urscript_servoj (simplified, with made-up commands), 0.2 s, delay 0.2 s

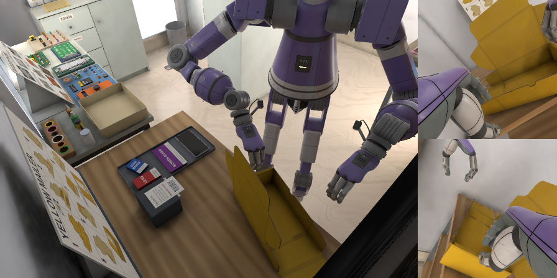R joints 46 55 -68 126 17 -44 45, 387 -77 117, 18 15 -97, 78 58 23, 13, tips 16 35 122, 20 61 124, 4 66 125, -12 67 122. L joints 15 35 -9 119 44 -59 -8, 440 177 141, 21 -13 -97, -83 51 -24, 48, tips 15 -15 124, 21 -78 125, 4 -78 125, -12 -79 122. Torso joints 513. Base. Camera 1011 45 883, -64 -30 -71, -35 93 -8
right: servoj([0.8000, 0.9541, -1.1850, 2.2012, 0.2900, -0.7729, 0.7823])
right: rq_move(220)
right: set_thumb([0.016, 0.035, 0.122])
right: set_index([0.020, 0.061, 0.124])
right: set_middle([0.004, 0.066, 0.125])
right: set_ring([-0.012, 0.067, 0.122])
left: servoj([0.2541, 0.6085, -0.1522, 2.0849, 0.7598, -1.0329, -0.1348])
left: rq_move(128)
left: set_thumb([0.015, -0.015, 0.124])
left: set_index([0.021, -0.078, 0.125])
left: set_middle([0.004, -0.078, 0.125])
left: set_ring([-0.012, -0.079, 0.122])
set_torso([0.513])
set_base([0.000, 0.000, 0.0000])

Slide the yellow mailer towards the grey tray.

right: servoj([0.7469, 0.6248, -1.1321, 2.1934, 0.0418, -1.3823, 1.1330])
right: rq_move(190)
right: set_thumb([0.015, 0.027, 0.124])
right: set_index([0.021, 0.066, 0.125])
right: set_middle([0.004, 0.067, 0.125])
right: set_ring([-0.012, 0.068, 0.122])
left: servoj([0.2524, 0.6079, -0.1527, 2.0831, 0.7599, -1.0312, -0.1360])
left: set_index([0.021, -0.077, 0.125])
set_base([0.000, 0.000, -0.0001])
